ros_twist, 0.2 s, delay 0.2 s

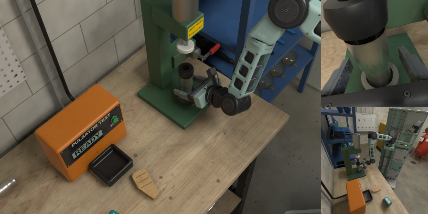R 786 -431 102, 66 -67 -34, -71 -71 0, 77. Camera 843 479 1188, 3 -60 -80, -100 3 -6

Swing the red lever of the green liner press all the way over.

twist: {linear: {x: -0.115, y: 0.009, z: 0.025}, angular: {x: 0.30, y: -0.42, z: -0.13}}
gripper: {position: 0.077}
